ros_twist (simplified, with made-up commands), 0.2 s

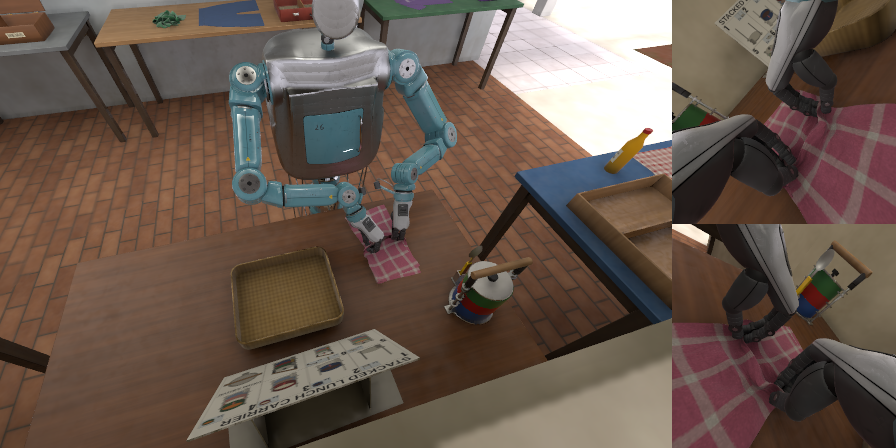R 441 46 814, 1 1 -100, 85 53 1, 0, tips 16 35 123, 20 50 124, 4 48 124. L 419 144 814, 1 -1 -100, -97 24 -1, 0, tips 17 -38 122, 22 -52 124, 4 -46 124. Base. Camera 958 -230 1664, -59 17 -79, 27 96 1

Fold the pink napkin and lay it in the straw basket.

right_twist: {linear: {x: 0.000, y: 0.000, z: 0.000}, angular: {x: 0.00, y: 0.00, z: 0.00}}
right_gripper: {position: 0.000}
right_thumb: {thumb_x: 0.000, thumb_y: 0.005, thumb_z: -0.001}
right_index: {index_x: 0.000, index_y: -0.005, index_z: -0.001}
right_middle: {middle_x: 0.000, middle_y: -0.007, middle_z: 0.001}
left_twist: {linear: {x: 0.000, y: 0.000, z: 0.000}, angular: {x: 0.00, y: 0.00, z: 0.00}}
left_gripper: {position: 0.000}
left_thumb: {thumb_x: 0.001, thumb_y: -0.009, thumb_z: -0.005}
left_index: {index_x: 0.001, index_y: 0.008, index_z: -0.001}
left_middle: {middle_x: 0.002, middle_y: 0.007, middle_z: -0.002}
cmd_vel: {linear: {x: 0.000, y: 0.000}, angular: {z: 0.00}}
